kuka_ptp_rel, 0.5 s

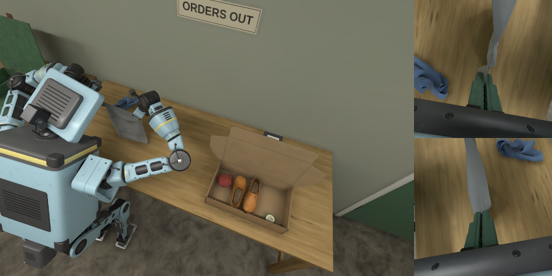R joints 130 66 -63 116 120 -84 -29, 441 -228 269, 16 56 -81, 99 -10 13, 2. L joints 141 24 -79 99 109 -86 -17, 471 8 250, 8 -32 -95, -99 10 -11, 2. Torso joints 319. Base. Camera -200 -740 1071, 60 11 -79, 26 -96 6

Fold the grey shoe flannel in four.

R: PTP_REL {A1 -2.93, A2 -2.38, A3 -4.40, A4 -6.79, A5 -2.14, A6 1.36, A7 -5.50}
R: GRIP(0.4)
L: PTP_REL {A1 -4.36, A2 -2.98, A3 -1.98, A4 -8.13, A5 -2.19, A6 0.61, A7 -5.81}
L: GRIP(0.3)
